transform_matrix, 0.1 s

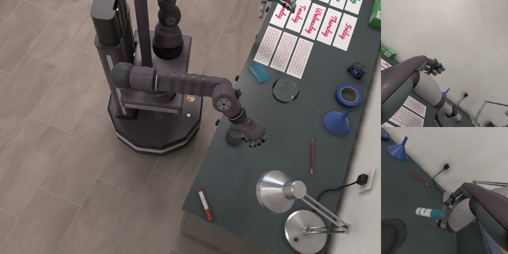R 465 -489 1033, 15 -23 -96, 93 -29 21, 8, tips 15 25 139, 15 59 140, 7 38 65, -9 37 58, -23 36 52. L 533 88 1099, 26 -97 -1, -92 -24 -29, 114, tips 15 24 137, 21 -109 141, 4 -109 141, -13 -110 136, -28 -111 118. Camera 215 -969 2271, 1 38 -92, 99 11 6
right matrix: 0.328 0.933 0.147 0.465 0.929 -0.290 -0.231 -0.489 -0.173 0.212 -0.962 1.033; gripper: 0.008; thumb: 0.015 0.025 0.139; index: 0.015 0.059 0.140; middle: 0.007 0.038 0.065; ring: -0.009 0.037 0.058; little: -0.023 0.036 0.052
left matrix: -0.282 -0.925 0.256 0.533 -0.088 -0.241 -0.966 0.088 0.955 -0.295 -0.013 1.099; gripper: 0.114; thumb: 0.015 0.024 0.137; index: 0.021 -0.109 0.141; middle: 0.004 -0.109 0.141; ring: -0.013 -0.110 0.136; little: -0.028 -0.111 0.118

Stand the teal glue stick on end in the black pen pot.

right matrix: 0.216 0.972 0.091 0.454 0.916 -0.170 -0.363 -0.468 -0.338 0.162 -0.927 1.046; gripper: 0.000; thumb: 0.016 0.038 0.136; index: 0.016 0.047 0.136
left matrix: -0.283 -0.924 0.257 0.533 -0.088 -0.241 -0.966 0.088 0.955 -0.296 -0.013 1.099
